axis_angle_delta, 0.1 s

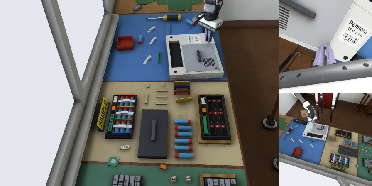R 627 -30 831, 1 0 -100, 68 -73 0, 8. Base. Camera 813 1228 1679, 11 -71 -69, -99 -7 -8

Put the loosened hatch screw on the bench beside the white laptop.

position: 2.3 -1.8 0.2; rotation: 0.00 0.00 -1.00 19.9; gripper: 0.0
base: 0.0 0.0 0.0
